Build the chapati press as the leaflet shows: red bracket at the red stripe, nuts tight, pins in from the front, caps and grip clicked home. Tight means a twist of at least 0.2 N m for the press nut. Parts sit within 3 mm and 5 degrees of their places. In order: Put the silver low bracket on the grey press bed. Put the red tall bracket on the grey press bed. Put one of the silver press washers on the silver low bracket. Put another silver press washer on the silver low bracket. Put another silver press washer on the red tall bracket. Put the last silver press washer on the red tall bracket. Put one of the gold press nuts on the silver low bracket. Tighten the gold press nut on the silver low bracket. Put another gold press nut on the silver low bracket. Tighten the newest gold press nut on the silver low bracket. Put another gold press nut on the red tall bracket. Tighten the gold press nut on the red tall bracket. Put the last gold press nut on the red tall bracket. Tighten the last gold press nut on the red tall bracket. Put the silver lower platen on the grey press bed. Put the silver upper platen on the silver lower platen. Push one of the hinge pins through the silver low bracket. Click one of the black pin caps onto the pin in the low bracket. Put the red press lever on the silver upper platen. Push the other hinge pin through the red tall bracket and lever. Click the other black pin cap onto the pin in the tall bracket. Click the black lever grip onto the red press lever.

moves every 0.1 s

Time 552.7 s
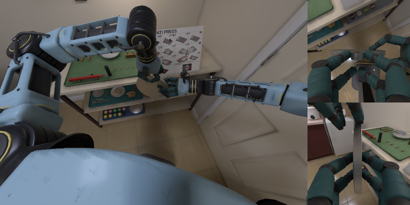C557 R510599336406527521522500598005t519489631i519510630m481510630r481489630e602545272 L497579334507595531597501476021t519517631i519480631m481490630r481505630e419543316 E517557

Lt500485494i500524491m500521490r500481489
Lt500486494
Lt500486494i500523490m500518490r500483490
Lt500485494i500524490m500519490r500482489
Li500525489m500520489r500481488
Lt500484493
Li500526488m500521488r500480487
Lt500483492i500527487m500522487r500479486
Lt500482492i500528486m500523486r500478485
Li500529486m500524486r500477485
Lt500481491i500530485m500524485r500477484
Li500531484m500525484r500476483
Lt500480491m500526484r500475483
Lt500479490i500532483m500526483r500474482
Li500533482m500527482
Li500534482m500528482r500473481
R500499499500500500500t500521489i500468477m500470480r500533477 Lt500478489i500535481m500529481r500472480
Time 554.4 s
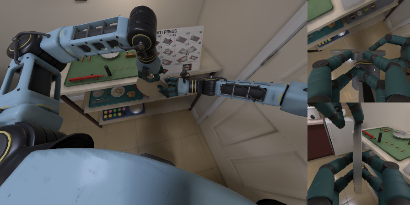C557 R510599336406527521522500598005t519489631i519510630m481510630r481489630e602545272 L497579334506595531597501476018t518515630i519481631m481493629r481503629e419543316 E517557

Rt500507497i500488494m500489495r500513494 Lt500477489i500535480m500530480r500472479
Rt500499500i500501500m500501500r500499500 Lt500477488i500536479m500530479r500471478
Rt500497500i500503500m500503500r500497500 Lt500476488i500537478m500531478r500470477
Rt500495500i500505500m500504500r500495500 Lt500476487i500538477m500531477r500470476
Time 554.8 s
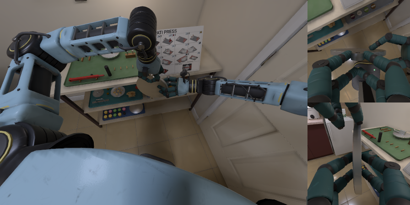C557 R510599336406527521521500598011t519486631i519513631m481513631r481486631e602545272 L497580334507595531597501476017t518515630i519481631m481493629r481503629e419543316 E517557

R500499498t500486500i500515500m500515500r500485500 L500498498t500474485i500541473m500534473r500467472
Rt500487500 Lt500473484m500535472r500466471
Rt500491500i500510500m500511500r500490500 Li500542472
Rm500504500
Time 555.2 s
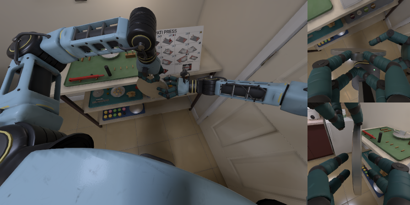C557 R510598336406527521522500598037t519473631i519526631m481526631r481473631e602545272 L497580334507595531597501476017t518514630i519481631m481493629r481503629e419543316 E517557

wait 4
R500499498
R500499497
hold
R500499497
hold
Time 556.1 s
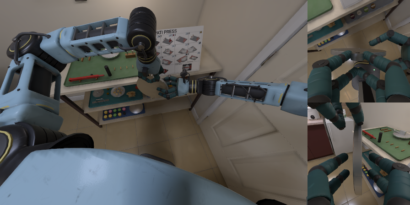C557 R510599336406527521522500598037t519473631i519526631m481526631r481473631e602545272 L497580334507595531597501476017t518514630i519481631m481493629r481503629e419543316 E517557

hold
hold
R518494495
R537489491
R552485488
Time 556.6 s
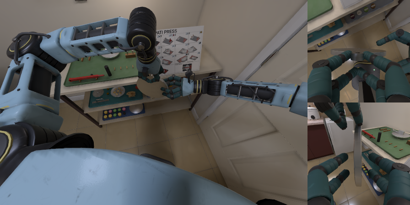C557 R517597334406527521522500598037t519473631i519526631m481526631r481473631e605543269 L497580334507595531597501476017t518514630i519481631m481493629r481503629e419543316 E517557

R554485487501500501500t500501500
R539489490
R521494493 Lt501473485i499542471
hold
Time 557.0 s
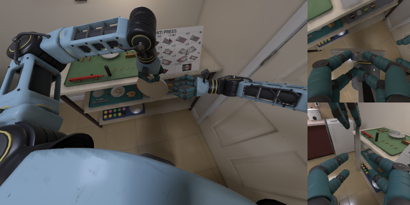C557 R529593332406526521522500598036t519474631i519526631m481526631r481473631e611540262 L497580334507595531597501476017t518514630i519481631m481493629r481503629e418543317 E517557

hold
hold
hold
R494503481502500506500 L480494495501492500500
